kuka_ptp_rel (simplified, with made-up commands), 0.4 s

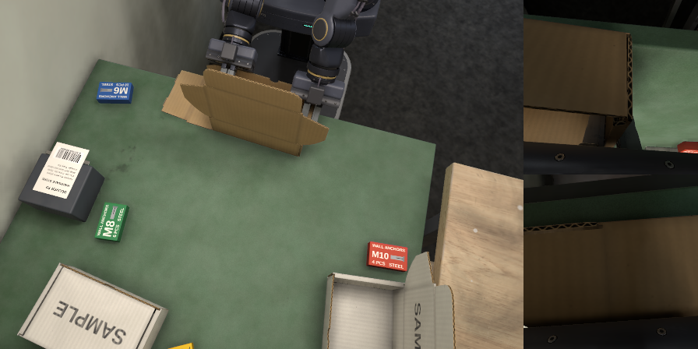R joints -61 59 -44 130 21 -48 16, 509 -84 848, 91 0 -41, 0 100 0, 2. L joints -41 40 -35 117 56 -6 -45, 528 130 833, 61 -1 -80, 0 100 -1, 10. Torso joints 427. Base. Camera 961 142 1629, -34 -9 -93, -28 96 1

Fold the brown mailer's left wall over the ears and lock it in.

R: PTP_REL {A1 0.06, A2 0.00, A3 -0.01, A4 -0.14, A5 -0.04, A6 0.14, A7 -0.03}
R: GRIP(0.0)
L: PTP_REL {A1 6.70, A2 0.51, A3 7.30, A4 -0.02, A5 -3.72, A6 -4.18, A7 1.63}
L: GRIP(8.9)
